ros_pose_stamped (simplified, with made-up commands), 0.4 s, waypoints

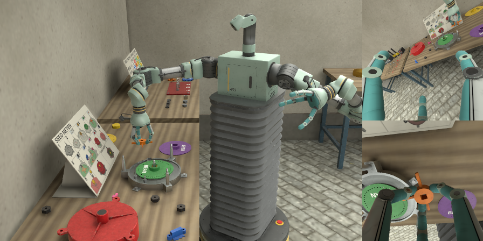R 533 -318 107, 0 0 -100, -100 10 0, 32, tips 0 -22 145, 23 11 146, -22 12 146. L 364 340 333, 71 -64 -29, -69 -72 -11, 142, tips 0 82 147, 71 -41 147, -71 -41 147. Base. Camera 1769 741 844, -77 -52 -37, -55 84 -3
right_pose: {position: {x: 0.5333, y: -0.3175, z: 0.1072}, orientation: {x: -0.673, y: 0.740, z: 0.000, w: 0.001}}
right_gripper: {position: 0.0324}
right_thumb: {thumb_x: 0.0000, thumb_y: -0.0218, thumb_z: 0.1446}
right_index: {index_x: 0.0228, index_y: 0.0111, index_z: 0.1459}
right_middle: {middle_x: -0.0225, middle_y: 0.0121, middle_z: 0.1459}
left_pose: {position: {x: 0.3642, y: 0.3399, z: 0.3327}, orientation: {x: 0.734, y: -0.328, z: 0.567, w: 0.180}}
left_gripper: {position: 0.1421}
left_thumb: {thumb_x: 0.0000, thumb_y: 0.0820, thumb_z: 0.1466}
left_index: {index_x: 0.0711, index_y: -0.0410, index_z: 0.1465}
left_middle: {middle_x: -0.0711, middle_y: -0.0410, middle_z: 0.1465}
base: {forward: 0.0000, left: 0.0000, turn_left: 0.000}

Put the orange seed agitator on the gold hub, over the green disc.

right_pose: {position: {x: 0.5951, y: -0.2261, z: 0.1216}, orientation: {x: -0.634, y: 0.774, z: 0.001, w: -0.001}}
right_gripper: {position: 0.0177}
right_thumb: {thumb_x: 0.0000, thumb_y: 0.0047, thumb_z: 0.1295}
right_index: {index_x: -0.0152, index_y: -0.0069, index_z: 0.1189}
right_middle: {middle_x: 0.0146, middle_y: -0.0078, middle_z: 0.1189}
left_pose: {position: {x: 0.3640, y: 0.3400, z: 0.3327}, orientation: {x: 0.734, y: -0.328, z: 0.567, w: 0.181}}
base: {forward: 0.0001, left: 0.0001, turn_left: 0.000}
